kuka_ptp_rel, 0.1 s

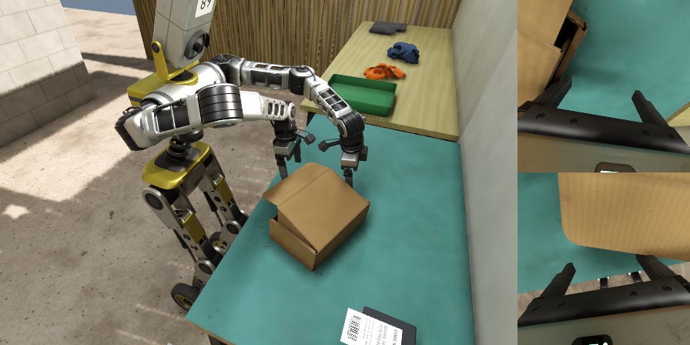R joints 117 3 -119 100 -78 61 90, 405 34 107, 20 0 -98, 0 -100 0, 110. L joints 90 11 -94 57 76 -90 49, 592 112 98, 16 23 -96, -6 97 22, 110. Torso joints 423. Base. Camera 640 -700 745, -33 69 -65, 90 43 -1

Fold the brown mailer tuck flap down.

R: PTP_REL {A1 -1.33, A2 0.10, A3 0.32, A4 -2.52, A5 1.50, A6 0.88, A7 -2.92}
L: GRIP(110.0)
